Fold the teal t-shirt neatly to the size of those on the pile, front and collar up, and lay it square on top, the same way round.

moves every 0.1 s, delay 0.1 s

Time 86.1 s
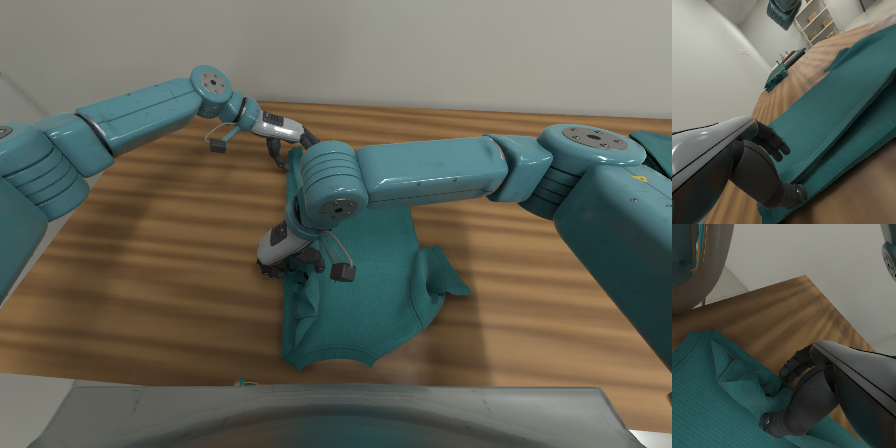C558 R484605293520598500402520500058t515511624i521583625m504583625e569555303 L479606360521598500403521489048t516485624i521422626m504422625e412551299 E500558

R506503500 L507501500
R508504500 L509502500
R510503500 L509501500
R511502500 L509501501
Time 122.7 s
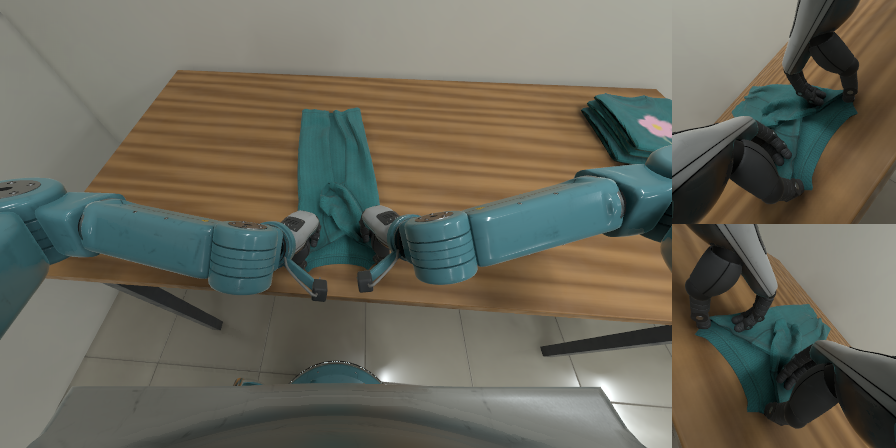C558 R518610307500600501473499596029t515525625i521569625m504569625e598553294 L486611305501600501472501404029t515476625i521431625m504431625e406564292 E500558

Rt500505500i500496500m500495500 L500503499t500494499i500505500m500505500
Rt500505500i500496500m500495500 Lt500494500i500506500m500505500
Ri500496500 Li500507500m500505500
Rt500505500i500496500m500495500 Lt500496500i500506500m500505500
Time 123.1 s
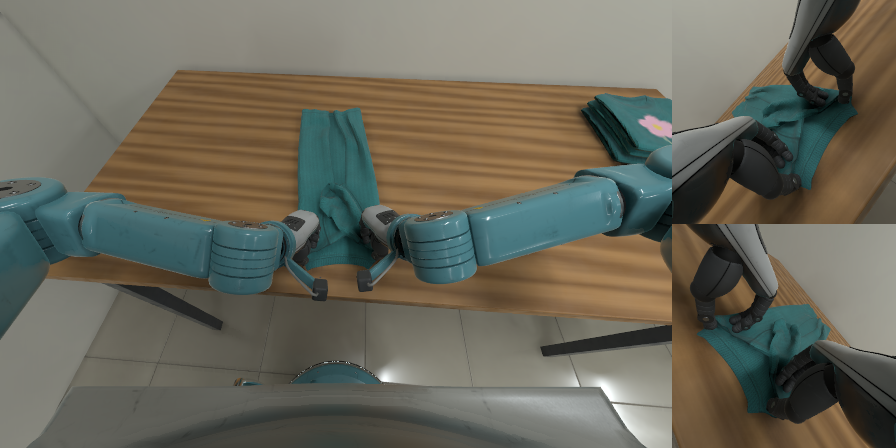C558 R518610308500600501473499596018t515531625i521564625m504564625e598553294 L486610305501600501472501404017t515468625i521436626m504436625e406564292 E500558

Rt500505500i500496500m500495500 Lt500495500i500507500m500505500
Rt500505500i500495500m500495500 Lt500494500i500508500m500505500
Rt499506499i500495500m500495500 Li500508499m500505500
Rt499506499i500495500m500495500 Lt499494500i500508499m500506500
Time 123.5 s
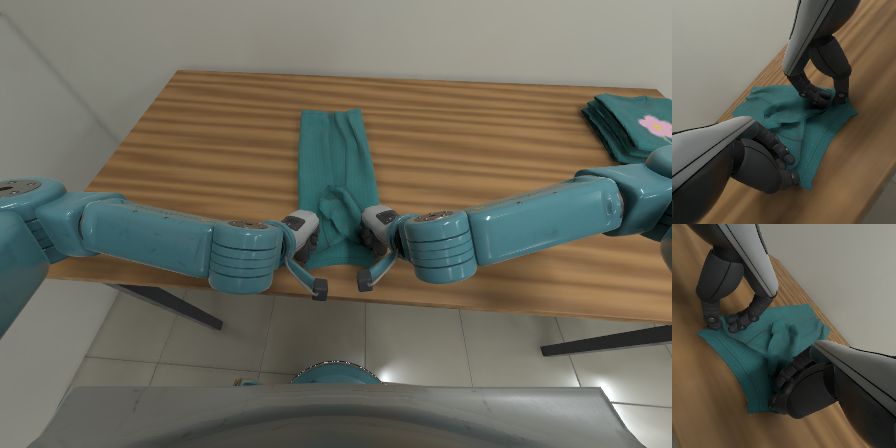C558 R518610308500600501473499596009t516535625i521560626m504559625e597553294 L486610305501600501472501404007t516464625i521443627m504441626e406564292 E500558

Rt499506500i500494500m500495500 Lt499493499i500503498m500506499
Rt500505500i500494500m500494500 Lt499491499m500506499
R501504498t500506500i500493500m500494500 Lt500492499m500501499
Rt500508499i500492499m500498499 Lt501492497i499507498m500503499
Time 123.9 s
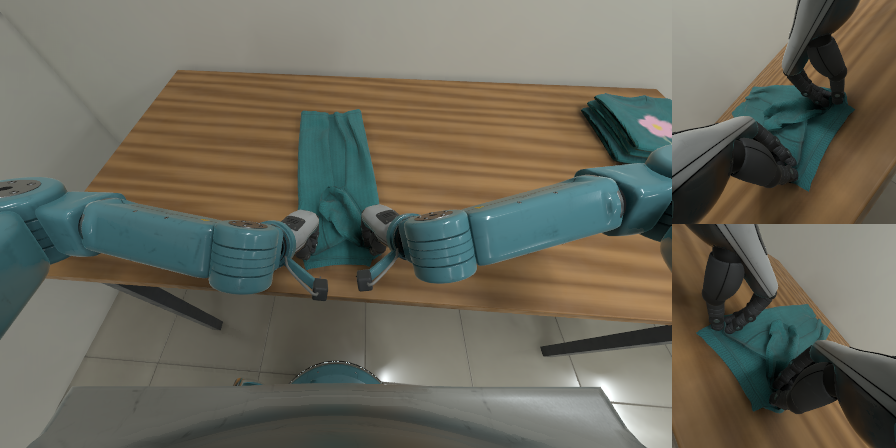C558 R518610308500600501473499596002t516539625i521556627m504556626e597553294 L486610305501600501472501404000t515460626i522445626m504445626e406564292 E500558

Rt499503499i500491498 Lt502479491i498516495m501507497
Rt500516494i499487495m501493497 Lt504468483i497524490m501512494
Rt502529487i498480491m501488495 Lt505464481i498525488m501512494
Rt504539479i497474486m501485493 Lt505464480
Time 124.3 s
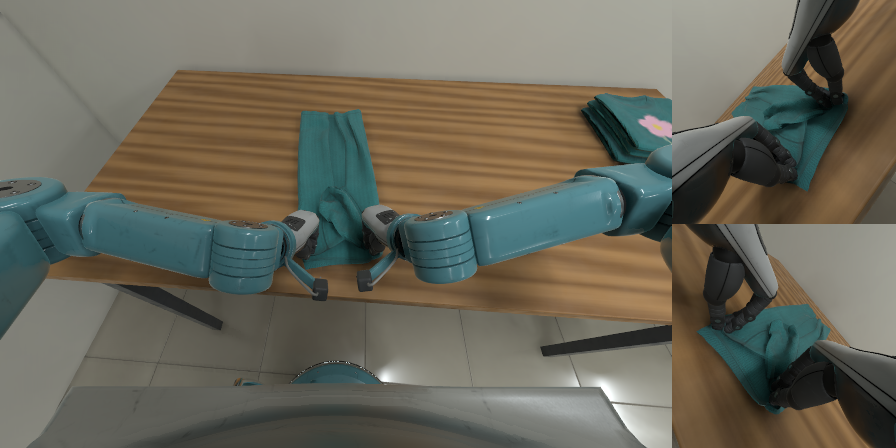C558 R518610308500600501473499596000t516539626i522553626m504553626e597553294 L486610305501600501472501404000t514459625i522448626m505447625e406564292 E500558

Rt504538480i497474487 Li497523488m500512494
hold
Lt506464481
R501504499
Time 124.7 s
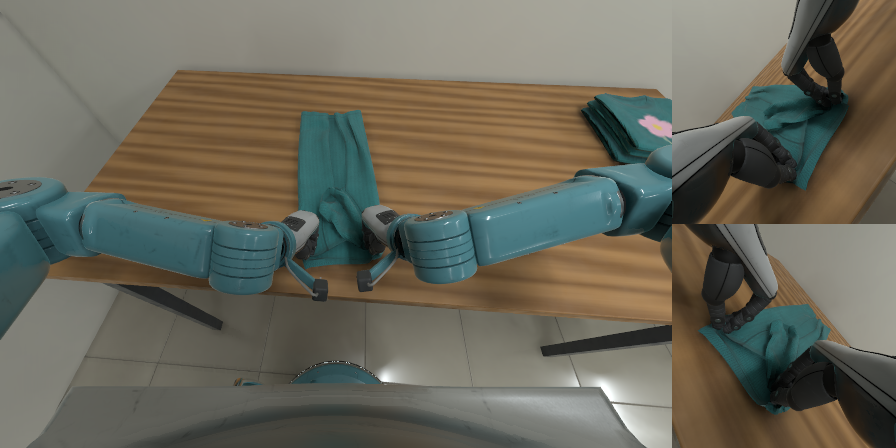C558 R518610308500600501473499596000t516540625i522553626m503551625e598553294 L486610305501600501472501404000t513459625i521450625m503447625e406564292 E500558

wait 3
R501502499 L499501500
R501499500 L499498501
R500494502 L499494502e500492504
R500490503 L499489503
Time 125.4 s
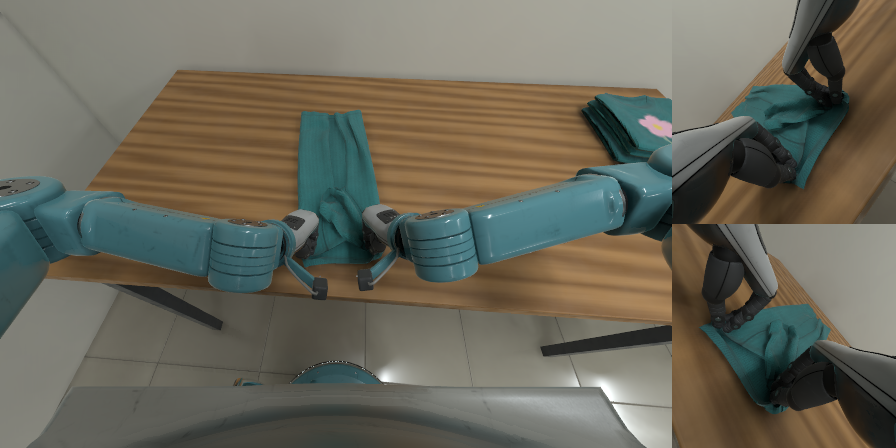C558 R518609308500600500473500596000t516540625i522553626m503550625e598552294 L486609305500600500472500404000t513459625i522450625m503447625e406562293 E500558

R500486505 L500485505
R500483506 L500483506
R500482507 L500482507
R500481507 L499481508
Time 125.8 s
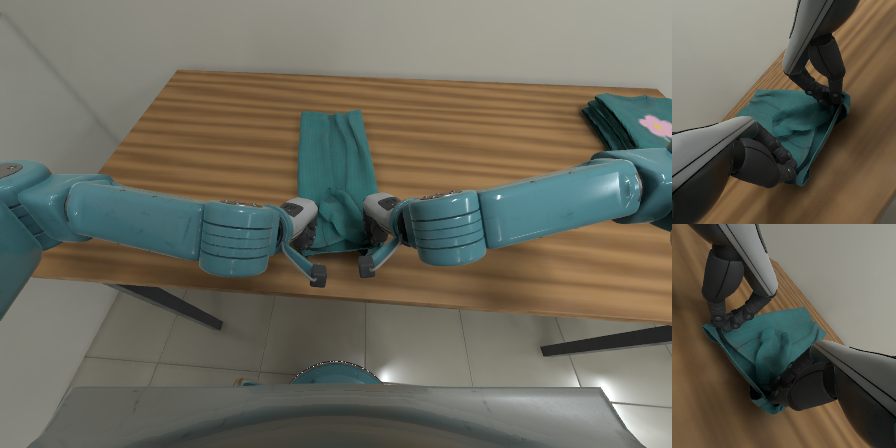C558 R518602310500600500473500596000t516540625i522553626m503550624e598548294 L486602307500600500472500404000t513458625i522450625m503447625e406558295 E500558

R499481508e501483503 L499481509
R499481509e500484502 L500481509
R499481509e501486502 L500481510
R500482509 L500481510
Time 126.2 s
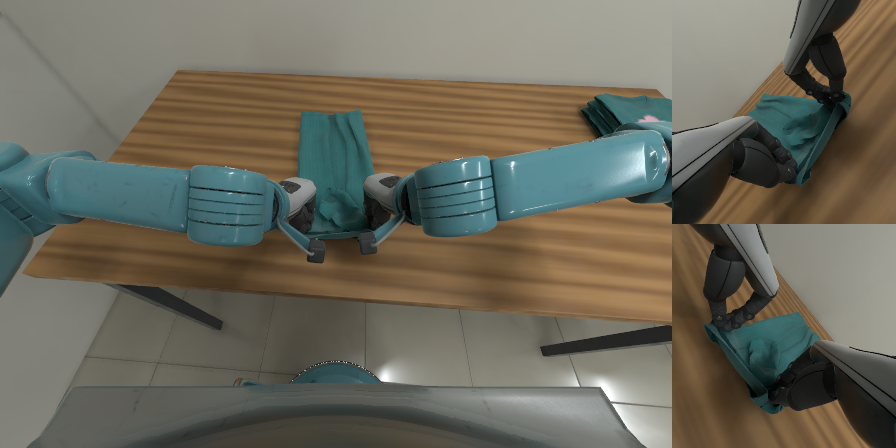C558 R518594314500600500473500596000t516540625i522553626m503550624e598542295 L486594311500600500472500404000t513458625i522450625m503447625e406553296 E500558

R499482511 L499482511
R499481511 L499482512
R499482511 L499482512
R500483512 L499483512
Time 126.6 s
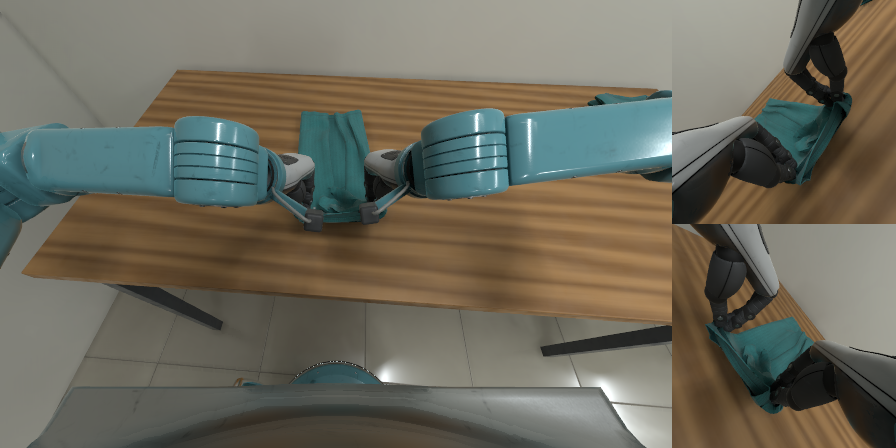C558 R518586318500600500473500596000t516540625i522553626m503550624e598537296 L485586316500600500472500404000t513458625i522450625m503447625e406548297 E500558

R500484513 L499484513
R499485514 L499485514e500487502
R499486514 L500486515
R499486515 L499487516
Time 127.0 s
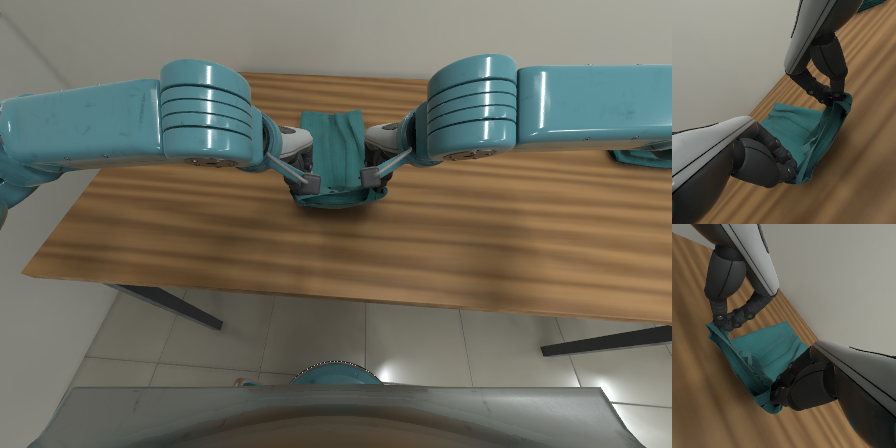C558 R517579324500600500473500596000t516540625i522553626m503550624e598533296 L485579322500600500472500404000t513458625i522450625m503447625e405543298 E500558

R499486516 L499487516
R499488516 L499487517
R499489516 L500489517
R500489516e499491500 L500490516
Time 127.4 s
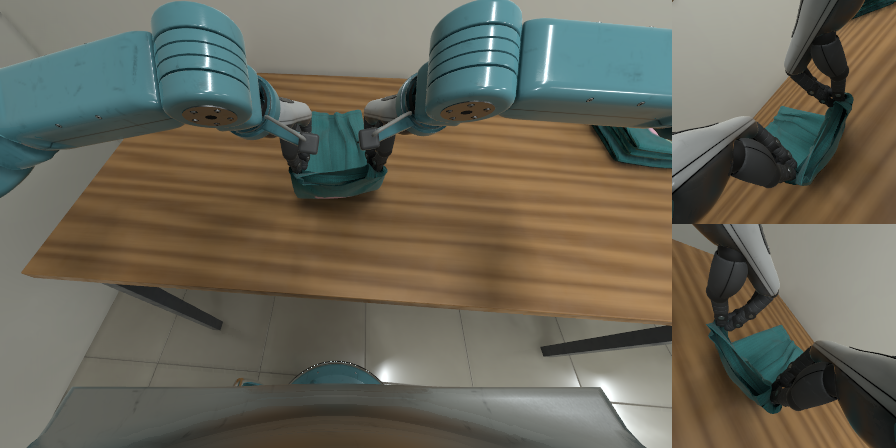C558 R517574331500600500473500596000t516540625i522553626m503550624e597531297 L485574329500600500472500404000t513458625i522450625m503447625e406540299 E500558

R500491514 L499491514
R499494511 L499493512
R499496509 L499496509
R500496507 L500497507
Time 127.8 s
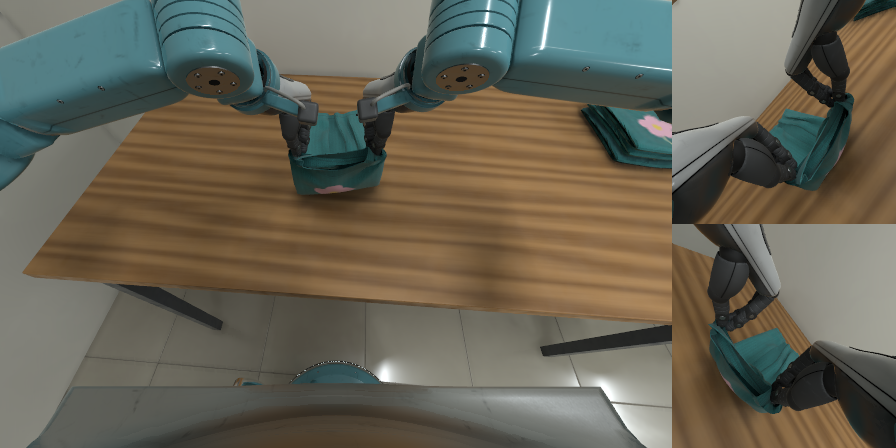C558 R517571336500600500473500596000t516540625i522553626m503550624e595529297 L485571335500600500472500404000t513458624i522450625m503447625e407539299 E500558

hold
R500499501
hold
hold
hold
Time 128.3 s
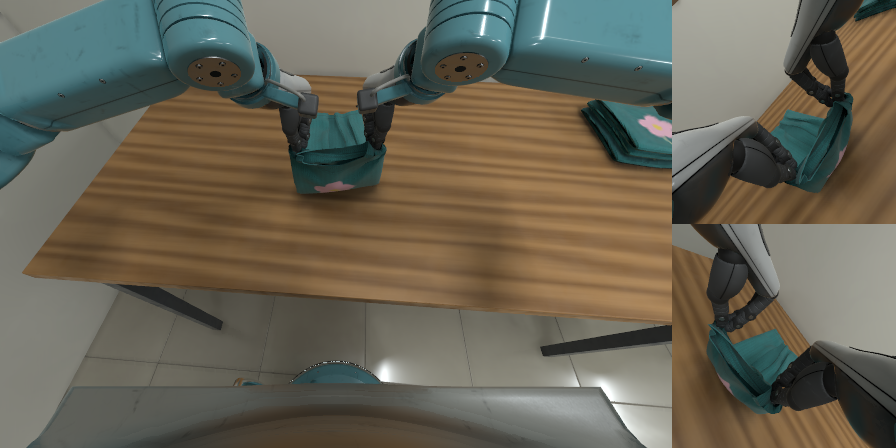C558 R517570337500600500473500596000t516540625i522553626m503550624e595529297 L485571336500600500472500404000t513458624i522450625m503447625e407539299 E500558

hold
L499500500
L499500501
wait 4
B504500500
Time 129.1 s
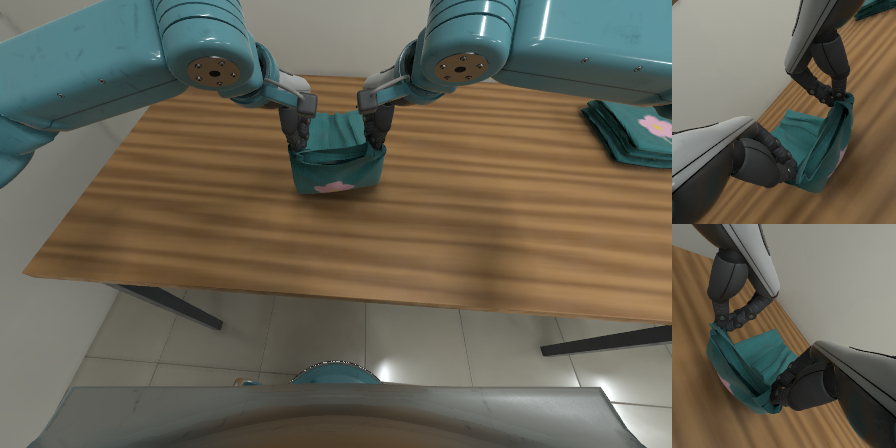C558 R517571337500600500473500596000t516540625i522553626m503550624e595529297 L484571336500600500472500404000t513458624i522450625m503447625e407539299 E500558

B516500500
L500501501 B531500500
B544500500
B552500501
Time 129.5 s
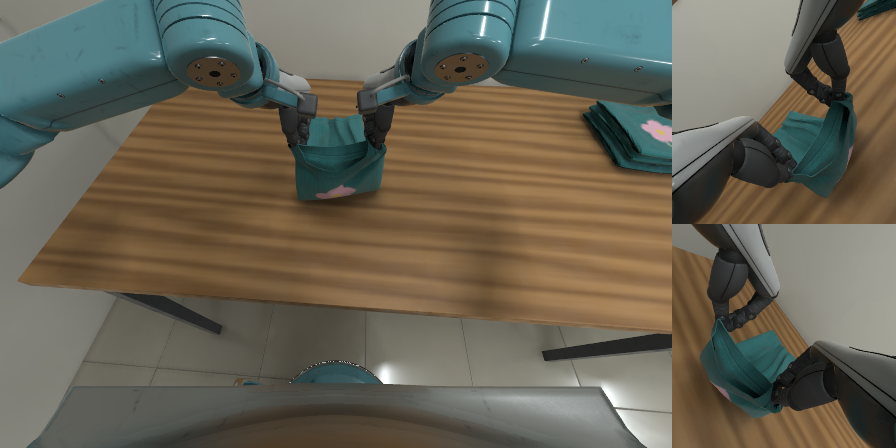C558 R517570337500600500473500596000t516540625i522553626m503550624e595529301 L485571336500600500472500404000t513458624i522450625m503447625e407539302 E500558

B555500501
R500500500 B553500500
B545500500
B532500500
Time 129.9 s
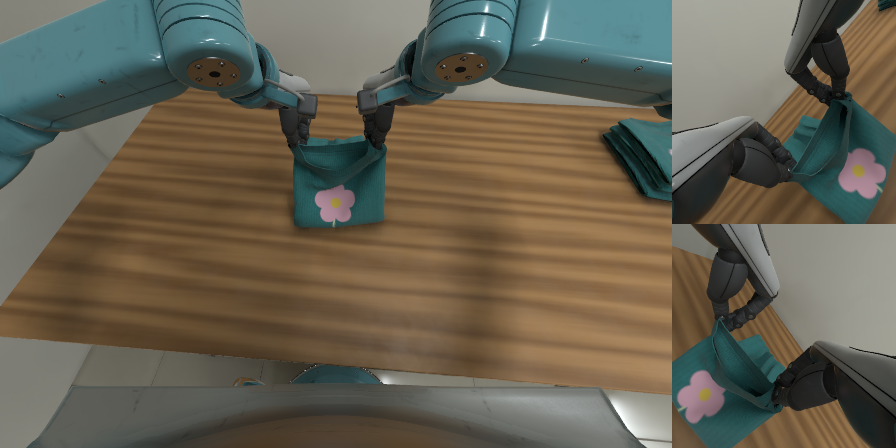C558 R517571337500600500473500596000t516540625i522553626m503550624e595529299 L484571336500600500472500404000t513458624i522450625m503447625e407539301 E500558

B517500500
hold
hold
hold
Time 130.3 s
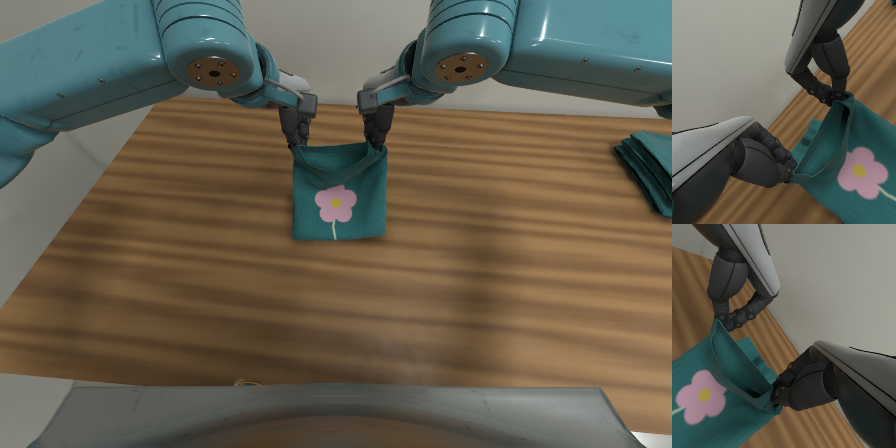C558 R517571337500600500473500596000t516540625i522553626m503550624e595529297 L484571336500600500472500404000t513458624i522450625m503447625e407539299 E500558

hold
hold
hold
hold
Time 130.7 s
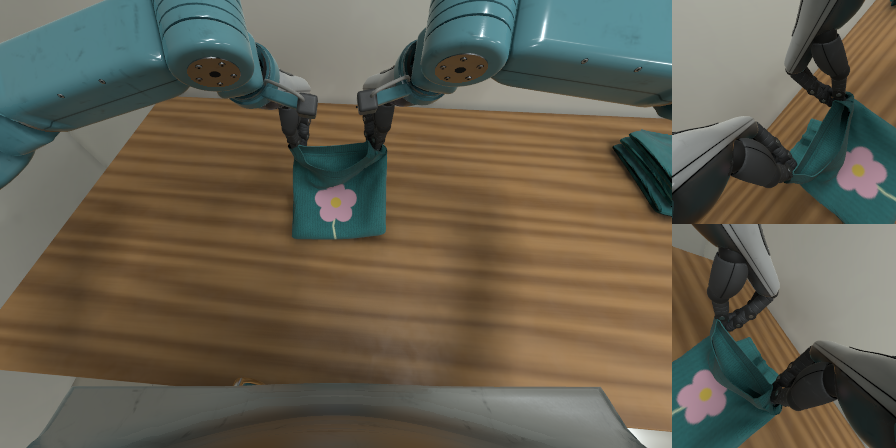C558 R517571337500600500473500596000t516540625i522553626m503550624e595529297 L485571336500600500472500404000t513458624i522450625m503447625e407539299 E500558

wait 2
R499502502499500500500 L499501503499500500500
R499503505 L499503506
R498506509498500500500 L498506509498500500500
R497508512497500500500 L498508512496500500500
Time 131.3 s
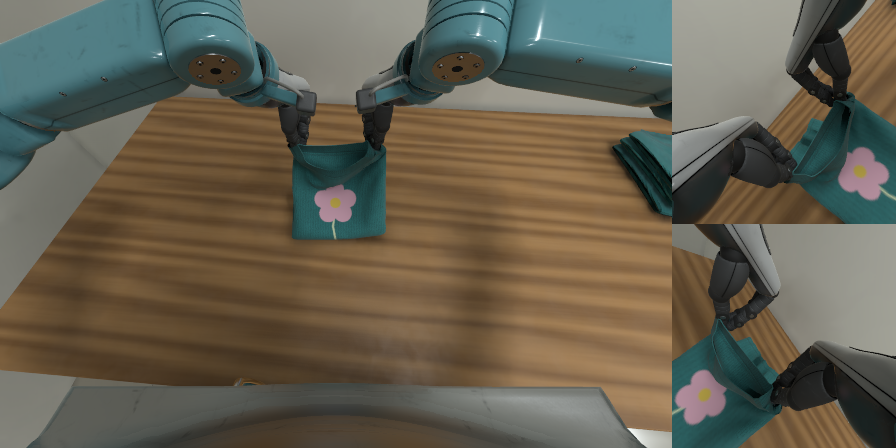C558 R517572339500600499473501596000t516540625i522553626m503550624e594530298 L484572337500600499472499404000t513458624i522450625m503447625e407540299 E500558

R496510513496500500500 L497509515496500500500
R497511514495500500500 L497510516496500500500
R497512515495500500500 L497511516495500500500
R497512515495500500500 L497512516495500500500
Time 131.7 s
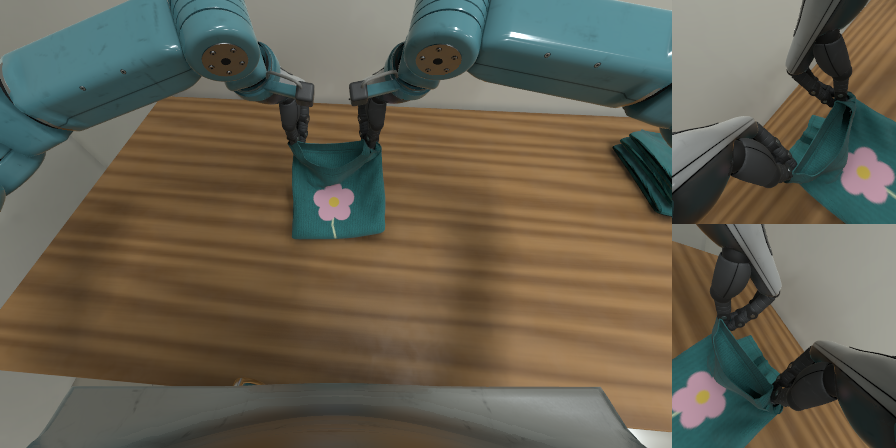C558 R515576344501600492473508596000t516540625i522553626m503550624e590532300 L483576344500600492472493404000t513458624i522450625m503447625e408541300 E500558

R498513514496500500500 L498513515496500500500
R499513513496500501500 L498514514496500500500
R499513512495500501500 L499514514495500500500
R499514512495500500500 L499514514495500500500
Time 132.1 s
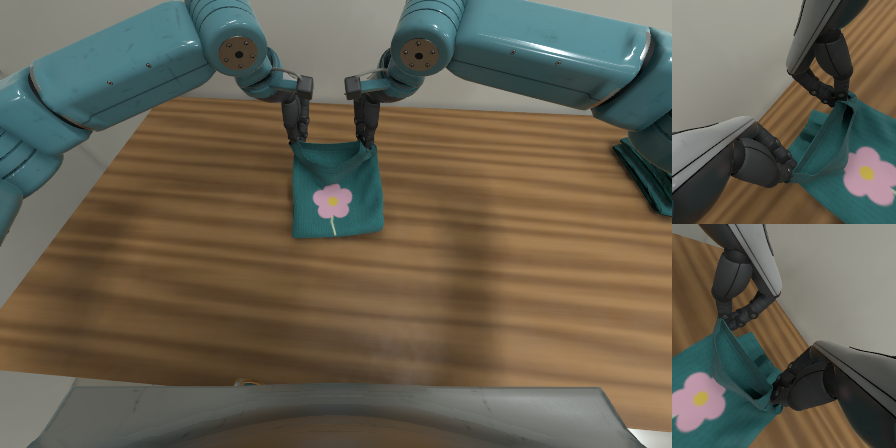C558 R514582350500599485473515595000t516540625i522553626m503550624e587535301 L482581350500599485472485405000t513458624i522450625m503447625e411544301 E500558

R499515512495500500500 L499515513495499500500
R498516512495500500500 L499515512495499500500
R499516511495500500500 L499516512495500500500
R499516510495500500500 L499516512495500500500
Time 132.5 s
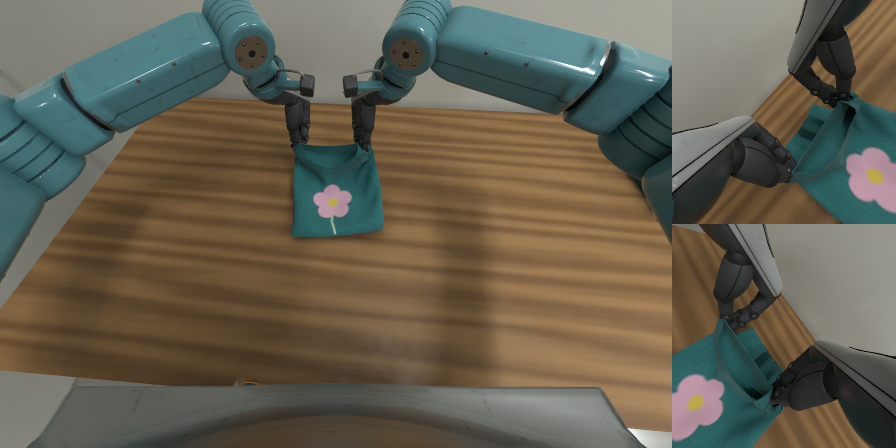C558 R514588355500597477473523593000t516540625i522553626m503550624e581539303 L482588355500597477473478406000t513458624i522450625m503447625e416546302 E500558

R500515509496500500500 L499515510496500500500
R500513507497500500500 L500514508497500500500
R500510505497500500500 L500511506497500500500
R500507504 L500507504498500500500
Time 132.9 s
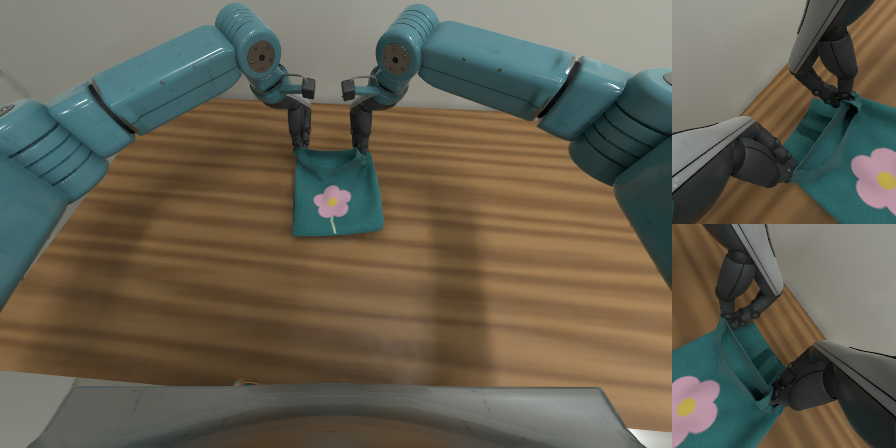C558 R514594358500596471472528592000t516540625i522553626m503550624e577541304 L481594359500596471472472408000t513458624i522450625m503447625e420548303 E500558

R500504502
L500501501
L500500500500500500500
hold
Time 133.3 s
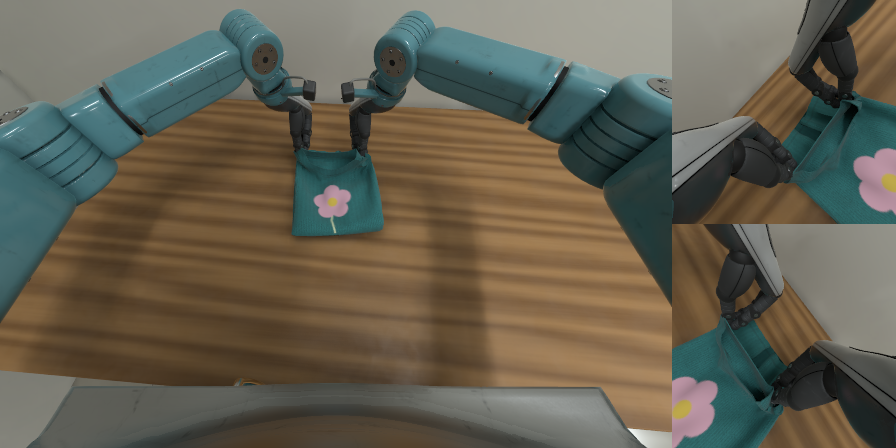C558 R514596359500595470472529592000t516540625i522553626m503550624e577542304 L481596360500595469472470409000t513458624i522450625m503447625e421548303 E500558

hold
R500501502499500500500 L500502502499500500500
R500503504498500500500 L499503504
R500505506497500500500 L499506506497500500500
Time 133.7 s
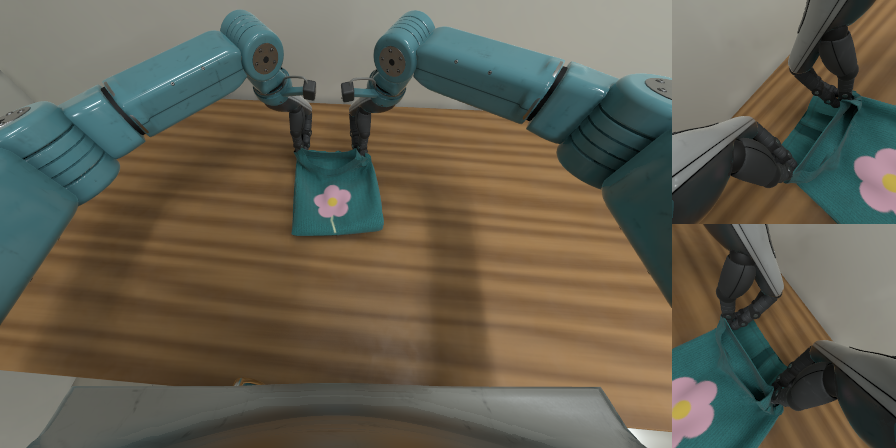C558 R514596359500595468472531591000t516540625i522553626m503550624e576542304 L481596360500595468472469409000t513458624i522450625m503447625e422548303 E500558

R500506507496500500500 L499507507496500500500
R500507508496500500500 L500508508496500500500
R500508508497500500500 L499508508497500500500
R500508506497500500500 L499508507497500500500
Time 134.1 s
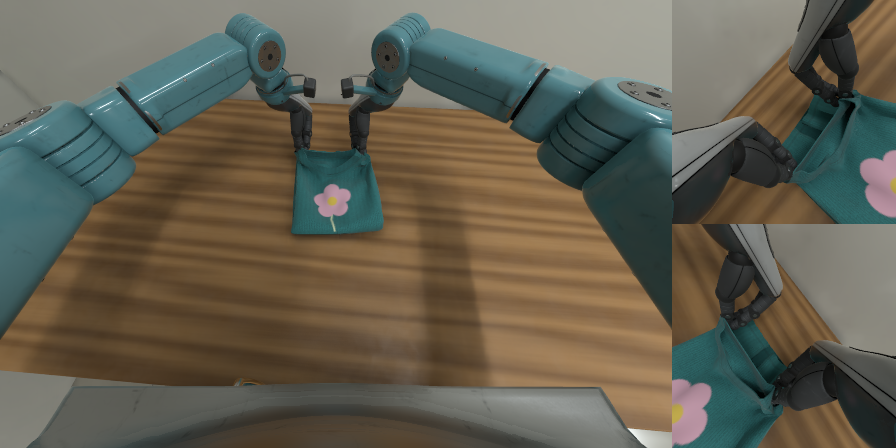C558 R514599362500593463472536589000t516540625i522553626m503549624e570543305 L481599363500593463472464411000t513458624i522450625m503447625e427549304 E500558

R500507506496500500500 L499508506496500500500
R500506506496500500500 L500507506496500500500
R500507505496500499500 L500507505496500500500
R500507504497500499500 L500507505496500500500
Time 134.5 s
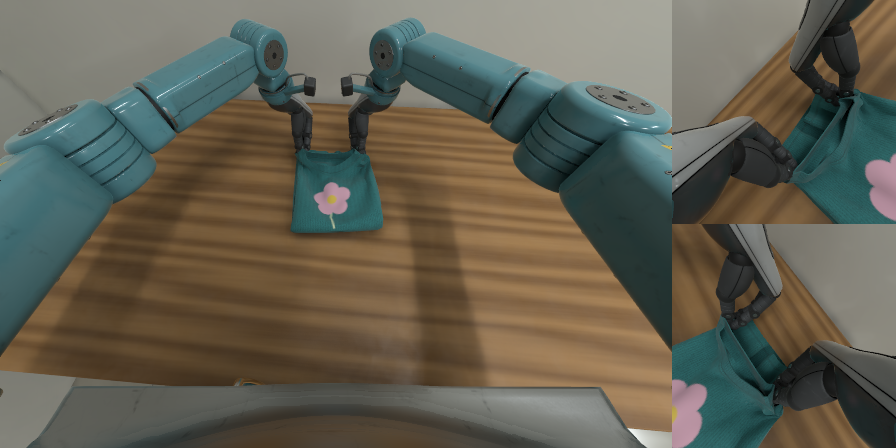C558 R514602365500590457473541587000t516540625i522553626m503549624e563545305 L481603366500590457472459413000t513458624i522450625m503447625e433549305 E500558

R499506504497500500500 L499506504497500500500
R500504503497500500500 L500505503498500500500
R500503502498500500500 L500503502498500500500
L500501501
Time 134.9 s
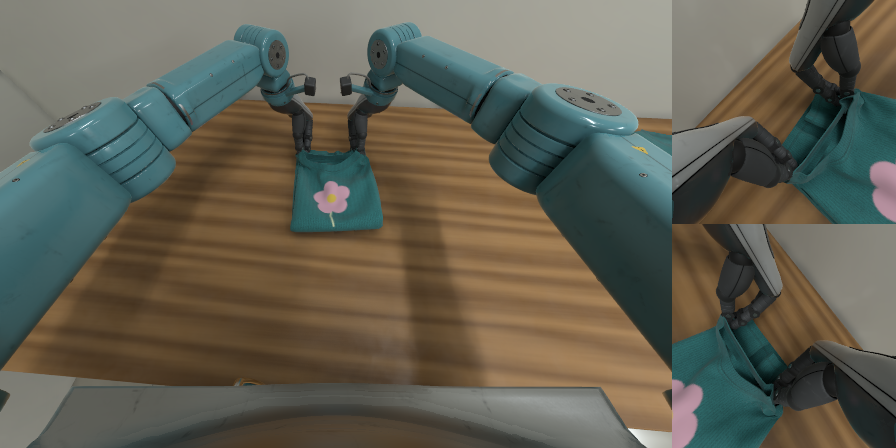C558 R514604366500589453473545585000t516540625i522553626m503549624e558545305 L481605367500588453472455415000t513458624i522450625m503447625e439548306 E500558

R500501500
hold
hold
R500500501 L500500502501500501500
R500500503501500500500 L500500503502500500500
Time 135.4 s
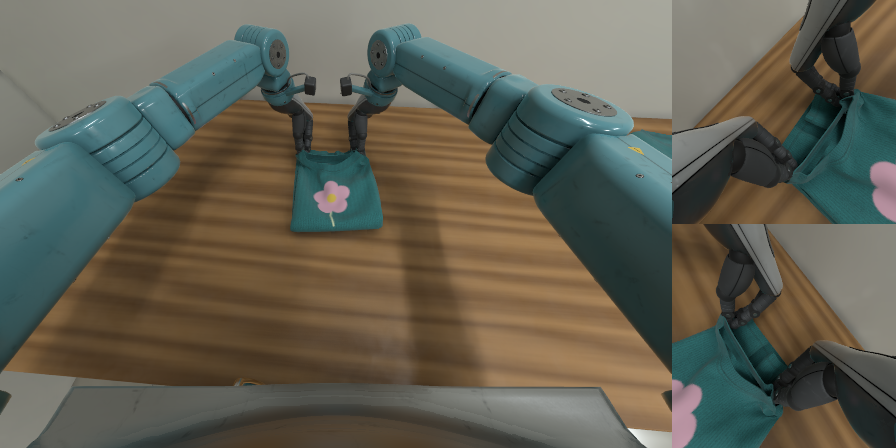C558 R514604366500589454472545585000t516540625i522553626m503549624e557545305 L481605367500589453472455415000t513458624i522450625m503447625e439548306 E500558

R500500504502500500500 L500500503502500500500
R500500504503500500500 L500501503502500500500
R500500505503500500500 L500500504503500500500
R500500505503500500500 L500500504503500500500
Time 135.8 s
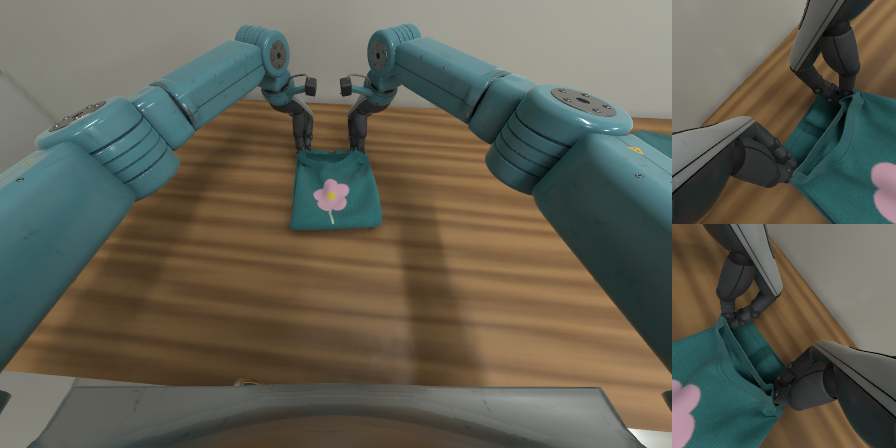C558 R514604368500590457472542587000t516540625i522553626m503549624e557545305 L481605369500590457472458413000t513458624i522450625m503447625e438548306 E500558

R499500504503500500500 L500501503503499500500
R500500503 L500501503
L500500502501500500500
hold
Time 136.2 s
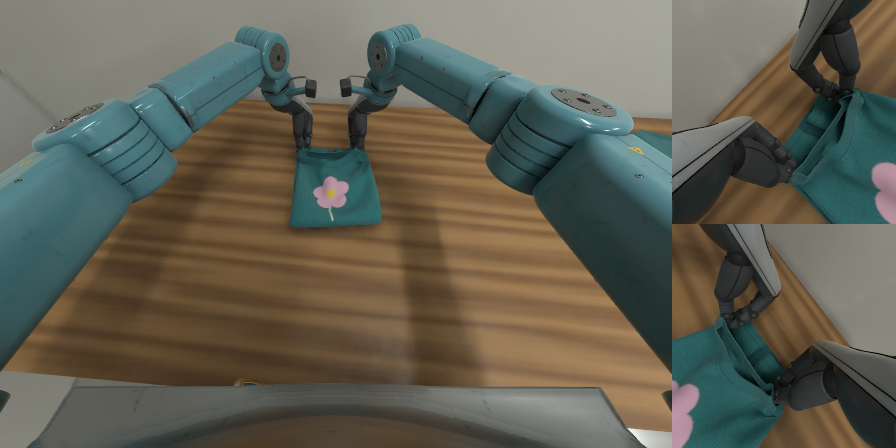C558 R514604369500591459472539588000t516540625i522553626m503549624e557545305 L481605370500591459473461412000t513458624i522450625m503447625e438549305 E500558

hold
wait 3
L500500499
hold
hold
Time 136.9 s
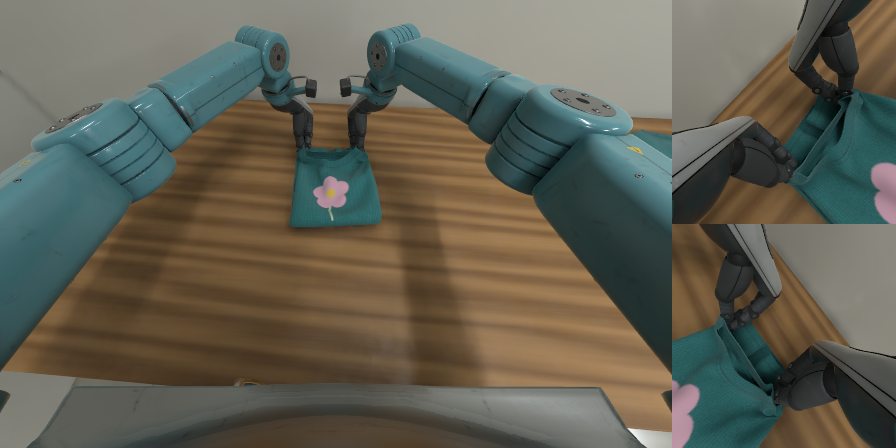C558 R514604369500591459472539588000t516540625i522553626m503549624e557545305 L481605370500591459473461412000t513458624i522450625m503447625e437549305 E500558

hold
R500500501501500500500t503532483i497479489m501494496 L500500500501500500500t506470485i498518491m501508495
R500499501503500500500t500510494i499501499m501509500 L500499500502500500500t503492495i499499498m501494499
R500498501504500500500t499483499i499520500m500525501 L500498501504500500500t502520501i500475502m501484500
R500498501505500500500t499474500i499526499m501529502e512496501 L500497502505500500500t503526500i500472500m501479500
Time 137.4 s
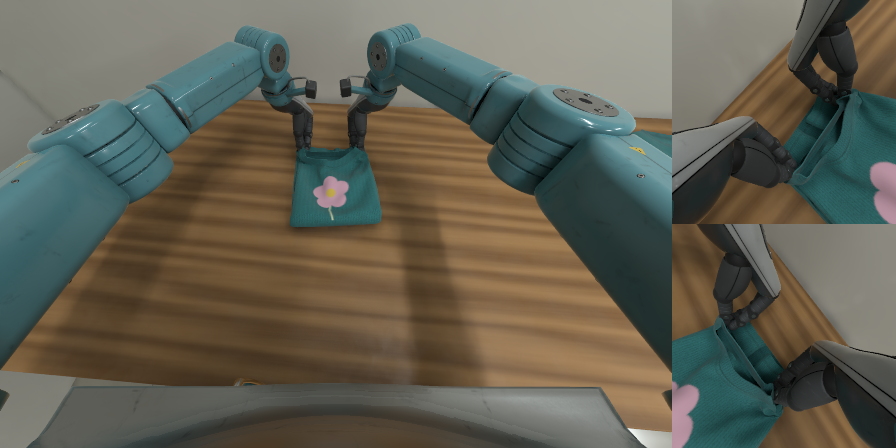C558 R513604369500592462472537589000t516542624i522555626m504554624e560545305 L481605370500592461472463411000t512458624i521447625m503444624e435549305 E500558

R500497501505500500500t499468501i499526499m501523501 L500497502505500500500t503532501i500474500m501482501
R500497501505500500500t500482500i500513499 L500497501505500500500t500518500i500488499m500486501e489498499
R500498502505500500500t500493500m500503500 L500498501506500500500t500507500e488499500
R500497502506500500500i500499500 L501497502506500500500m500496500
